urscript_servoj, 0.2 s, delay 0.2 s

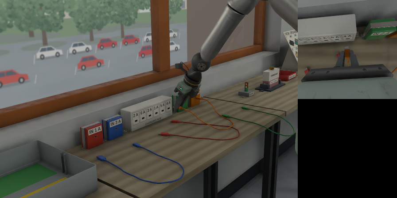R joints -10 41 -1 104 -31 6 39, 660 77 816, 50 1 -87, 0 -100 0, 17. Torso joints 474. Base. Camera -221 1237 1255, 65 -71 -27, -75 -66 -4
servoj([-0.1684, 0.7207, -0.0252, 1.8162, -0.5485, 0.1049, 0.6821])
rq_move(216)
set_torso([0.474])
set_base([0.000, 0.000, 0.0000])

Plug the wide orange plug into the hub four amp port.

servoj([-0.1535, 0.7754, -0.0217, 1.7562, -0.5470, 0.1074, 0.6747])
rq_move(255)
